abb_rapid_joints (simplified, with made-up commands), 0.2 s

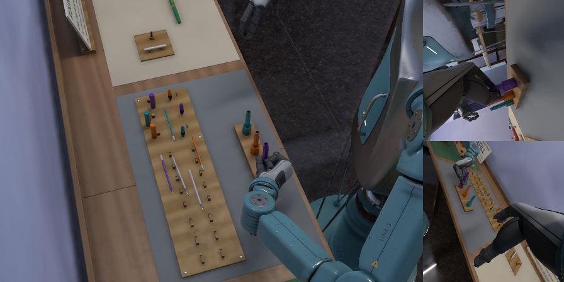R joints 41 52 -30 117 79 -78 -20, 429 -209 204, 0 0 -100, 43 90 1, 96, tips 15 -12 123, 21 105 124, 4 106 125. L joints 13 50 -42 105 117 -50 -161, 343 110 60, 55 -69 -47, 76 64 -5, 0, tips 15 -39 124, 17 -51 125, 7 -44 66. Torso joints 356. Base. Camera 285 791 1097, 15 -55 -82, -96 -27 0
T_ROB_R: MoveAbsJ [40.8,51.8,-30.1,116.5,79.4,-77.8,-20.0], v10, fine, tool0;
T_ROB_R: g_MoveTo 96.0;
T_ROB_R: Set_thumb [15.0,-11.7,123.2];
T_ROB_R: Set_index [21.2,105.3,124.4];
T_ROB_R: Set_middle [4.1,105.9,125.3];
T_ROB_L: MoveAbsJ [13.0,50.1,-42.0,104.8,117.4,-50.4,-161.0], v10, fine, tool0;
T_ROB_L: g_MoveTo 0.0;
T_ROB_L: Set_thumb [14.8,-39.3,124.2];
T_ROB_L: Set_index [16.7,-50.8,125.3];
T_ROB_L: Set_middle [6.5,-44.0,66.4];
Set_torso [356.1];
Set_base [0.0,0.0,0.0];

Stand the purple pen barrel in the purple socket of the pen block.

T_ROB_R: MoveAbsJ [41.7,47.6,-33.3,119.8,74.0,-78.3,-11.5], v200, fine, tool0;
T_ROB_R: g_MoveTo 83.3;
T_ROB_R: Set_thumb [15.0,-0.7,124.2];
T_ROB_R: Set_index [21.2,94.4,125.3];
T_ROB_R: Set_middle [4.1,93.9,125.3];
T_ROB_L: g_MoveTo 0.3;
T_ROB_L: Set_thumb [15.6,-43.5,122.9];
T_ROB_L: Set_index [17.0,-46.0,124.5];
T_ROB_L: Set_middle [6.5,-44.0,66.6];
